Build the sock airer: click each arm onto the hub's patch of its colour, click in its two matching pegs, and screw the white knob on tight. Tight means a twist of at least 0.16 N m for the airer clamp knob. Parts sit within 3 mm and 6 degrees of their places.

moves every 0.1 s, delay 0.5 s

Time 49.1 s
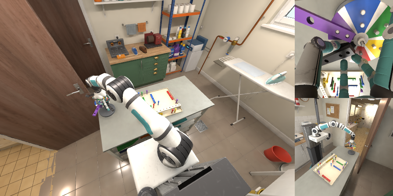C551 R400686388502600498561500579036t500474646i613464629m515521646r485521646l388464629e471583328

R501499499501500501500t500505500m497496500r503496500
Rt500505500r503496500
Rt500505500m497496500r503496500
R501499500t500505500m497496500r503496500
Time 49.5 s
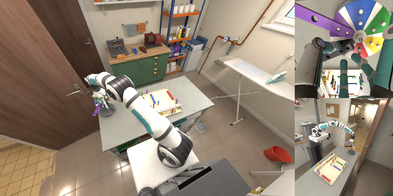C551 R400683388502600498561500579032t500477647i613464629m514519646r486519646l388464629e472581328

R501500500500500501500t500505500m497496500r503496500
Rt500505500m497496500r503496500
R501498500501499501500t500505500m497496500r503496500
Rt500505500m497496500r504496500
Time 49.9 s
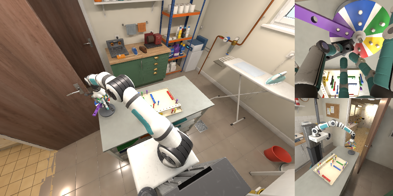C551 R400683388501600499561500579021t500483647i613464629m511515647r489515647l388464629e472581328

R501499499t500505500m497496500r504495500
Rt500505500m496495500r504495501
Rm495494502r505494501
Rt500505498m494494499r506494498
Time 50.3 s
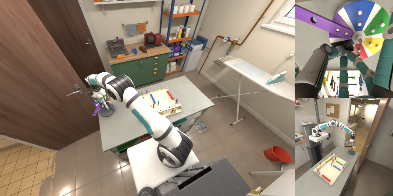C551 R400683388500600499561501580010t500489647i613464629m508511647r492511647l388464629e472581328

Rt500516489i497500502m489487488r512485490l504501503
Rt500514491i493502506m489488488r512486491l506502505
R502501499t500510494m492492491r509490494l506502505
R502506499t500504498i494502505m495496495r506494497l506502505
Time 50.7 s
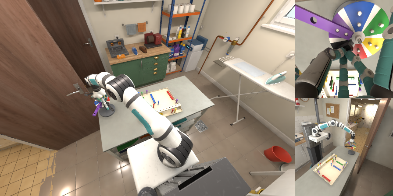C551 R400683388500600500560500580001t500494647i613464629m507507649r494507649l388464629e472580328

R502511499t500502499i494502505m495497497r506495497l506502505
R502513499i494502505r505496497l506502504
R502516498i496501503m495497497l506502504
R502516498t500504497i501500499r504498498l502501502
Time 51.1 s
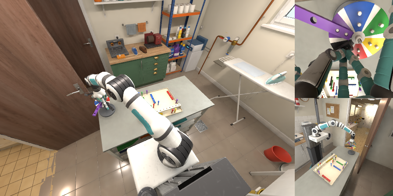C551 R400683388500600500560500580000t500497646i609465633m506505649r494505650l391465632e472580328

Ri504499497l499500500
Ri506498495r504500498l498499499
Rt500505496r504501498
R501512498r504501499
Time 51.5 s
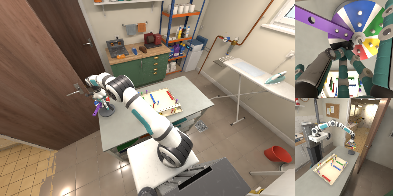C551 R399685389500600501560500580000t500493648i603467638m507505649r495503650l398467638e471581329

R501507498t500504497
R501503499m495498497r503502498
R502499499
R503494499t500503498i503499498m496499498r504502498
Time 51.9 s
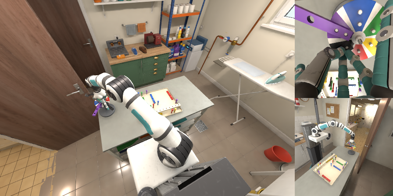C551 R399685389500600501560499580000t500492647i603466638m507504648r495502649l398467638e470582329

R504485500t500499499i506498495m498501499r502503499l496499497
R514479504500498501500t500493500m501504499r499507498l491497493
R533483510500495500500t500492500m502505499r497509498l490497491
R549492516500492500500t500494501
R558502519500491500500i504499497r498505499
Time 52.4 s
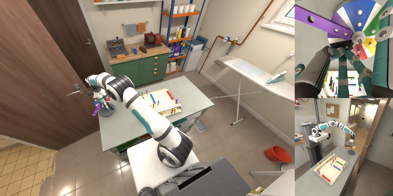C551 R400684389501600500560500580000t500493646i602467638m507505647r494504650l398467638e471581328

R560510520500491500500t500500501r500501500l498499498
R560514520500490500500t500501500i504499497m499501500l498499498
R560515520500490500500i504499496m499500500r501498500
R561515520500490499500t500501500i504499496l496499496
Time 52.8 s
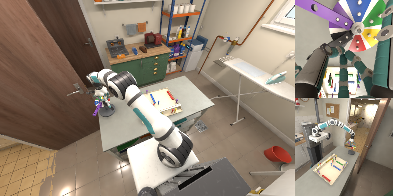C551 R407678391500600500557500582007t500488646i605466636m508507647r493509648l390464632e476575328

R561515520500490499500t500501500
R560515520500490500500t500501500i502499498r500499500
R560515520500490500500t500501500r500499500
R560515520500491500500
